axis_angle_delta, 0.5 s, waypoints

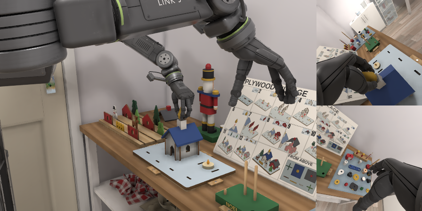R 500 -401 1117, 0 0 -100, 100 0 0, 81, tips 13 -10 103, 18 89 104, 3 90 105, -11 90 102, -24 88 86. L 506 156 921, -1 -3 -100, -35 94 -3, 17, tips 12 -25 104, 21 -54 105, 5 -56 105, -8 -36 47, -18 -35 43. Base. Camera 203 -954 1280, 19 94 -27, 98 -21 -4

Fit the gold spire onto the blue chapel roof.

right position: 0.0 0.1 0.0; rotation: -0.56 -0.83 -0.01 0.1
left position: 0.0 0.0 -0.6; gripper: 0.1; thumb: 0.3 -2.5 -1.0; index: -0.3 1.4 -0.5; middle: 0.0 1.2 -0.5; ring: 0.0 0.0 0.0; little: 0.1 0.1 0.1
base: 0.0 0.0 0.0
